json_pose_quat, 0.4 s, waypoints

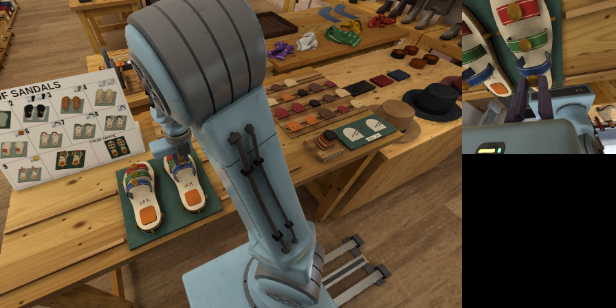R 438 99 117, 0 0 -100, 0 -100 0, 17. Base. Camera 9 151 626, 58 -28 -77, -43 -90 0
{"arm": {"position": [0.438, 0.099, 0.117], "rotation": [0.001, -1.000, -0.001, 0.001], "gripper": 0.017}, "base": [0.000, 0.000, 0.000]}

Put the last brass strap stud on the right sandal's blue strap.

{"arm": {"position": [0.438, 0.101, 0.101], "rotation": [-0.003, -1.000, 0.003, 0.017], "gripper": 0.000}}
